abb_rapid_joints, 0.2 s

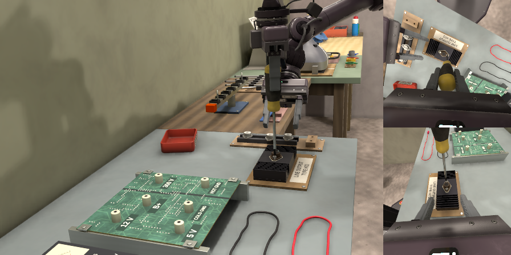R joints 31 67 -57 104 -43 19 -147, 429 -155 89, 11 78 -62, 99 -14 0, 60. L joints 122 -5 -125 93 -50 30 19, 442 -60 207, 0 0 -100, -16 99 0, 31. Torso joints 730. Base. Camera 421 832 397, 21 -93 -30, -98 -20 -8
T_ROB_R: MoveAbsJ [31.0,66.7,-57.1,103.7,-42.9,19.2,-147.4], vmax, fine, tool0;
T_ROB_R: g_MoveTo 60.0;
T_ROB_L: MoveAbsJ [122.5,-5.3,-125.2,93.1,-50.0,30.3,18.6], vmax, fine, tool0;
T_ROB_L: g_MoveTo 30.5;
Set_torso [730.0];
Set_base [0.0,0.0,0.0];

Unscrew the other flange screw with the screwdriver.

T_ROB_L: MoveAbsJ [126.6,-7.5,-129.5,94.8,-42.5,32.3,-6.4], vmax, fine, tool0;
T_ROB_L: g_MoveTo 0.3;
Set_base [0.1,0.0,0.0];
